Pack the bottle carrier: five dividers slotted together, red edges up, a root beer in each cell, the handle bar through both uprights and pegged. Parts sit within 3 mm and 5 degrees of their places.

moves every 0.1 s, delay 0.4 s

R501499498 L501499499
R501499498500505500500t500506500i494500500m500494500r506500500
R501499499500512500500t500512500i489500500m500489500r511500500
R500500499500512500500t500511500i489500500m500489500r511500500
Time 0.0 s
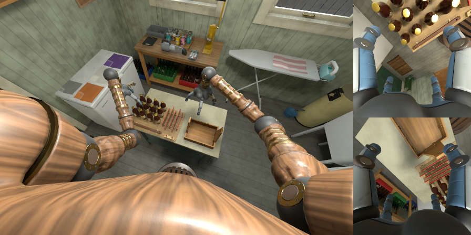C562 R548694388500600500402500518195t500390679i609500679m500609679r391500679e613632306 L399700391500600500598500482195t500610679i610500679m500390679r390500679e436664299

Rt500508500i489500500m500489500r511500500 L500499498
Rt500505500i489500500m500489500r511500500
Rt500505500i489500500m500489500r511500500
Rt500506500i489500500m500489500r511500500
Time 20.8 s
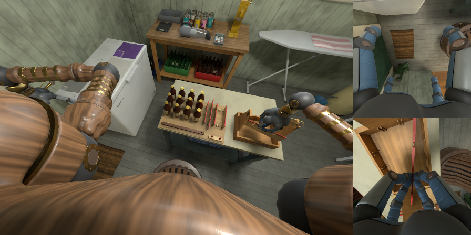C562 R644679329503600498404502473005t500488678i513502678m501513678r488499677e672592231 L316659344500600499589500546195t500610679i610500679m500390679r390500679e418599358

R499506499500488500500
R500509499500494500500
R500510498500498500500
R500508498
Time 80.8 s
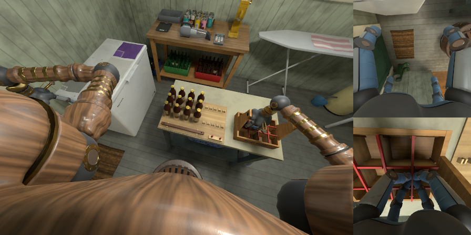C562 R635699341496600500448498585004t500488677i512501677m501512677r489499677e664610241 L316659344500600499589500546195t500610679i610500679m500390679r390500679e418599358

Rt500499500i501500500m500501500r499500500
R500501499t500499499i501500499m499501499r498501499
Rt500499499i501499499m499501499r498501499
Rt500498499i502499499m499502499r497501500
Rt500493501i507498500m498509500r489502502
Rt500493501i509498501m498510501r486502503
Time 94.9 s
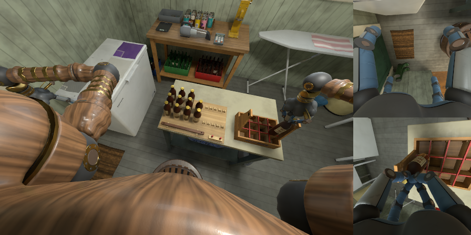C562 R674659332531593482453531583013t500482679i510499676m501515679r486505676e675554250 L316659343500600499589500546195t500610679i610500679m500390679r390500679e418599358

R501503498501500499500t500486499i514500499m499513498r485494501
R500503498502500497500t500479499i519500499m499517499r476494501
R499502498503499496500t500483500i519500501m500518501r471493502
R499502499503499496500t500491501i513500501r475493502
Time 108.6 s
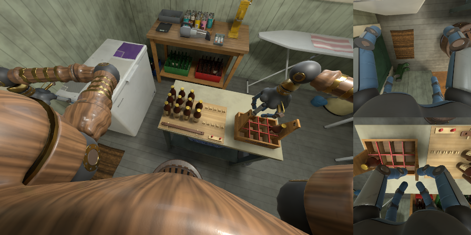C562 R617648341498600500449499586042t500469679i531500679m500531679r469500679e674562255 L316660343500600499589500546195t500610679i610500679m500390679r390500679e418599358

R452513509503500511500e492531518
R452513509503500511500e491532517
R452514509503500511500e490533516
R452514509504500511500e488532516
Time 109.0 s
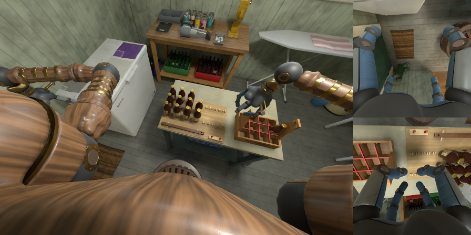C562 R594652346483598504450488586042t500469679i531500679m500531679r469500679e672571263 L316659343500600499589500546195t500610679i610500679m500390679r390500679e418599358

R452514509504500511500e487533515
R452514509503500511500e485534516
R454517509503500510500e483534516
R457520508503500508500e482533515
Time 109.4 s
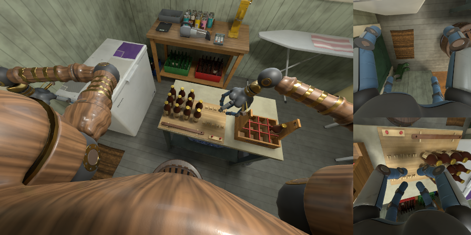C562 R572658350467594507453477585042t500469679i531500679m500531679r469500679e668585270 L316660343500600499589500546195t500610679i610500679m500390679r390500679e418599358

R467520506502501506500e484528511
R480518504502501504500e489519506
R491512501e494511503
R498505499e497505502
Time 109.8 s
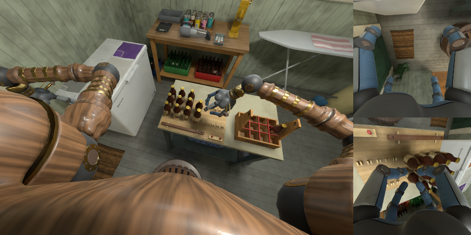C562 R551665355454588510457468584042t500469679i531500679m500531679r469500679e660599277 L316660343500600499589500546195t500610679i610500679m500390679r390500679e418599358

Re498502501
hold
hold
hold
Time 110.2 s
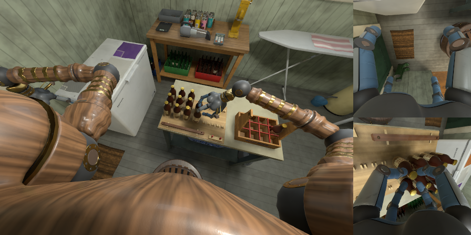C562 R545671356451587512459465584042t500469679i531500679m500531679r469500679e657604279 L316659343500600499589500546195t500610679i610500679m500390679r390500679e418599358

hold
R502499499
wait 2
R500502499i499500500
R495511501t500504500i494500500m500495500r505500500
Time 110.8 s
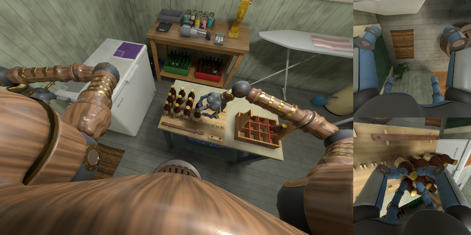C562 R545671356451587512459465584042t500469679i531500679m500531679r469500679e658605278 L316660343500600499589500546195t500610679i610500679m500390679r390500679e418599358

R490518503500499499500
R491515502t500504500i494500499m500495500r505500500
R495508501t500504500i494500499m500499500r505500500
R498503499t500504500i494500500m500501500r505500500
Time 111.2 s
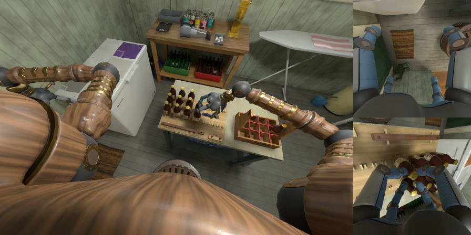C562 R544673356451586512459465584040t500470679i530500679m500530679r470500679e657606279 L316660343500600499589500546195t500610679i610500679m500390679r390500679e418599358

Rt500504500r505500500
Rt500504500i500499500r501500500
Rt500505500i500500499
Rt500504498i490500496m500493497r509500496
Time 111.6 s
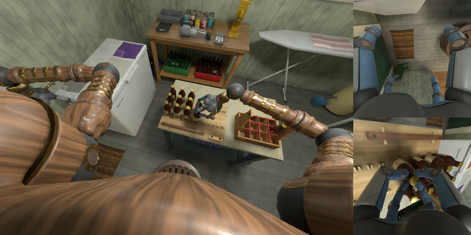C562 R541678357452587511458466584031t500476679i523500679m500526679r476500679e654609281 L316660343500600499589500546195t500610679i610500679m500390679r390500679e419599357

Rt500512492i475500487m500479489r523500487
Rt500520486i464500477m500467480r535499477
Rt500522485i462500473m501467478r538499474
Rt500521486m501468479r536499475
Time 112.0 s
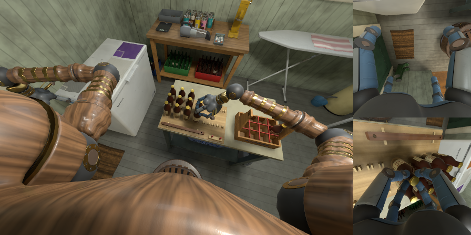C562 R541678357452587511458466584027t500480679i522500679m500527679r476500679e654608281 L316660343500600499589500546195t500610679i610500679m500390679r390500679e418599358

R500498498r535498476
R500488498r535498477
R502476498i463501474
R513467493e512482493
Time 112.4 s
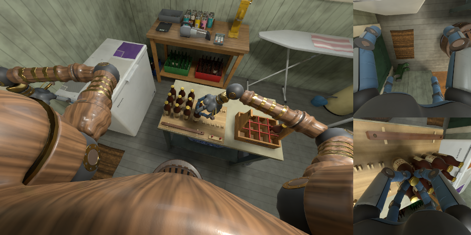C562 R541678357453587512457466584022t500481677i520500679m499523677r479501678e654608282 L316660343500600499589500546195t500610679i610500679m500390679r390500679e418599358

R525465484500500500500e519477482
R536472478500500499500i464501475m503470481r535499476e521481470
R542483473e521484461
R544489472499500499500e520484457
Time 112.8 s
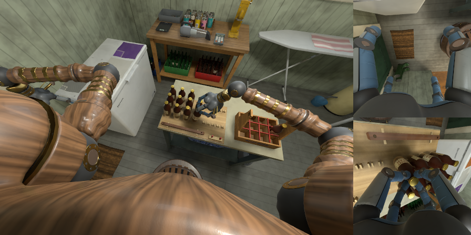C562 R542671356452587512458466584022t500481677i519500678m498522677r479500678e655606281 L316660343500600499589500546195t500610679i610500679m500390679r390500679e418599357

R545489472e516485456
R544489472499500499500e514484455
R544489472499500498500e512483456
R544489472m504470481r535498476e509482456
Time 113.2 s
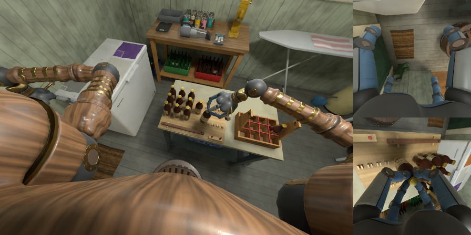C562 R560661346454588512457466584022t500481677i519500678m498522677r479500678e666596263 L316659343500600499589500546195t500610679i610500679m500390679r390500679e418599358

R544489472499499499500e507483454
R544489472499500498500e504483456
R544489472499500498500e502482457
R544489472
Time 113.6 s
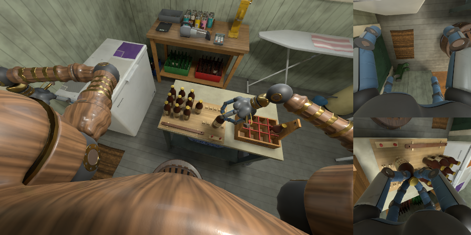C562 R580656334456589512457468584022t500481677i519500678m498522677r479500678e672589242 L316659343500600499589500546195t500610679i610500679m500390679r390500679e418599358

R544489473499500499500m505471481
R546489477498500498500
R548490484e497486477
R548494499e500489493
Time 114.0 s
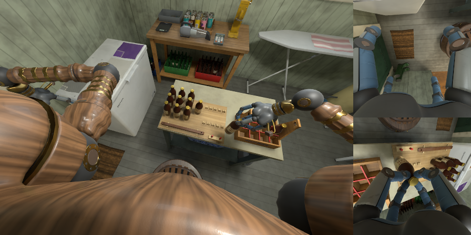C562 R599652323458590511456469584022t500481677i519500678m498522677r479500678e673582220 L316660344500600499589500546195t500610679i610500679m500390679r390500679e418599358

R547497515e504492510
R538500530500500499500
R526502540
R511507544m506471481r535497476e506505547
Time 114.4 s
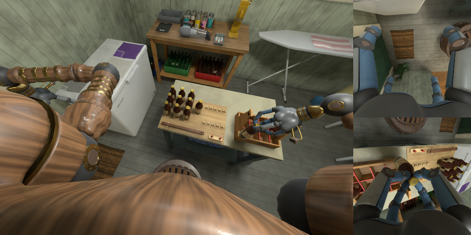C562 R620649317459591510456471585022t500481677i520500678m498522677r479500678e672577209 L316659344500600499589500546195t500610679i610500679m500390679r390500679e418599358

R499511542500500499500e504506547
R496515527e501509532
R497515510e499510515
R499509501e499507505
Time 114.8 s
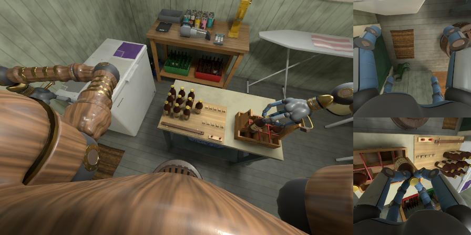C562 R631651333459591509455471585022t500481677i520500678m499522677r479500678e674578223 L316659344500600499589500546195t500610679i610500679m500390679r390500679e418599358

Re500501504
hold
hold
hold
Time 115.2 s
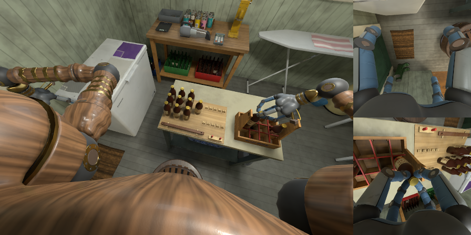C562 R630657341459591509455471585022t500481677i520499678m499522677r479500678e674581231 L316659343500600499589500546195t500610679i610500679m500390679r390500679e418599357

hold
R498498499t500522486m507471482r535496476
R498497499
hold
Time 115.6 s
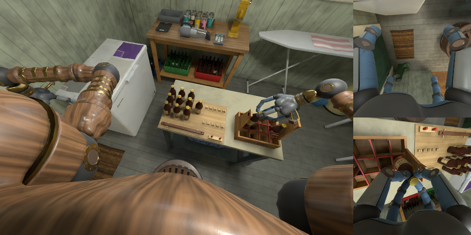C562 R631657341460591509455471585022t500481677i520499678m499522677r479500678e674581231 L316659343500600499589500546195t500610679i610500679m500390679r390500679e418599358

hold
hold
R498505499501500500500
R496512499
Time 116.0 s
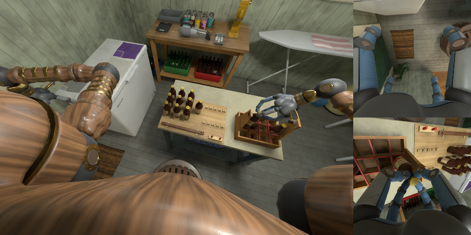C562 R630657341460591509455471585021t500481677i520499678m499522677r479500678e674581231 L316659343500600499589500546195t500610679i610500679m500390679r390500679e418599358

R497516499501500500500
R499518499
R499519498e498510502
R499519498e498509503
R500519499e497512504
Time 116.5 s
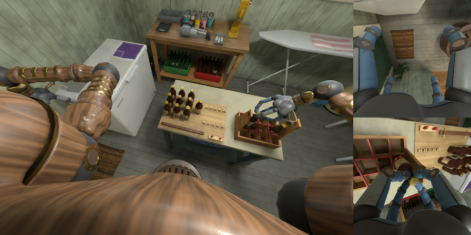C562 R629661341460591510455471584021t500481677i520499678m499522677r479500678e673584231 L316659343500600499589500546195t500610679i610500679m500390679r390500679e418599358

R500519499e497511504
R499516499i463501474m508472482r534495477e498508504
R499512499e498507503
R500506498e499504503
